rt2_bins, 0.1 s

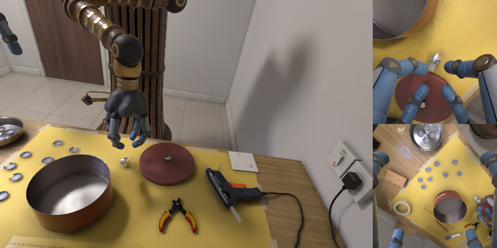R 790 -140 379, 0 0 -100, 0 100 0, 195, tips 0 -110 179, 109 0 179, 0 109 179, -109 0 179. L 739 202 102, 17 0 -99, -28 -96 -5, 47, tips 0 36 177, 31 0 177, 0 -31 177, -31 0 177. Camera 1242 381 559, -82 1 -58, -8 99 13

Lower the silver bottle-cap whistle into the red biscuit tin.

0 128 128 128 128 128 128 0 128 128 128 128 128 128 128 128 128 128 128 128 128 128 124 128 128 128 186 128 128 128 130 128 129 128 126 129 126 128 129
